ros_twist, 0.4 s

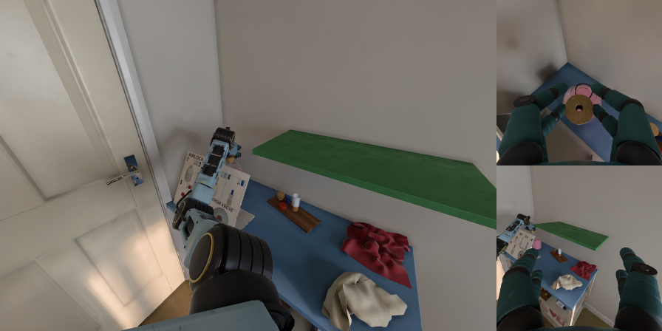R 373 -101 525, 30 95 -11, 95 -28 15, 112, tips 19 -66 131, 19 66 131, -19 66 131, -19 -66 131. L 124 871 275, 14 75 -64, 98 -18 0, 32, tips 19 24 131, 19 -24 131, -19 -26 132, -19 26 132. Base. Head 79 28. Camera 68 91 622, 17 87 -47, 98 -19 0

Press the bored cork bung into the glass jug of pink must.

right_twist: {linear: {x: 0.000, y: 0.000, z: 0.000}, angular: {x: 0.00, y: 0.00, z: 0.00}}
right_gripper: {position: 0.112}
right_thumb: {thumb_x: 0.000, thumb_y: 0.000, thumb_z: 0.000}
right_index: {index_x: 0.000, index_y: 0.000, index_z: 0.000}
right_middle: {middle_x: 0.000, middle_y: 0.000, middle_z: 0.000}
right_ring: {ring_x: 0.000, ring_y: 0.000, ring_z: 0.000}
left_twist: {linear: {x: 0.015, y: 0.040, z: -0.001}, angular: {x: 0.00, y: 0.00, z: 0.00}}
left_gripper: {position: 0.032}
left_thumb: {thumb_x: 0.000, thumb_y: 0.000, thumb_z: 0.000}
left_index: {index_x: 0.000, index_y: 0.000, index_z: 0.000}
left_middle: {middle_x: 0.000, middle_y: 0.003, middle_z: -0.003}
left_ring: {ring_x: 0.000, ring_y: -0.006, ring_z: -0.005}
cmd_vel: {linear: {x: 0.000, y: 0.000}, angular: {z: 0.000}}
head: {pan: 0.00, tilt: 0.00}
